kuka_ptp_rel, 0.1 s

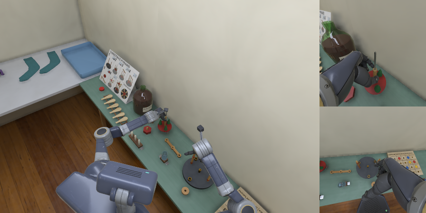R joints 27 101 -55 93 79 -114 116, 483 -75 342, 3 49 -87, 67 -66 -34, 72, tips 15 -12 123, 16 105 124, 6 44 75, -10 40 66, -21 39 60. L joints 41 77 -80 64 45 -51 88, 738 279 142, 42 -39 -82, -71 -71 -2, 17, tips 15 -24 124, 15 -69 125, 6 -43 75, -10 -40 66, -21 -39 59. Torso joints 489. Base. Camera -125 -198 1304, 58 36 -73, 58 -81 6

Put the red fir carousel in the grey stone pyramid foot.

L: PTP_REL {A1 0.04, A2 -0.07, A3 0.00, A4 -0.02, A5 -0.03, A6 0.07, A7 -0.04}
L: GRIP(16.6)
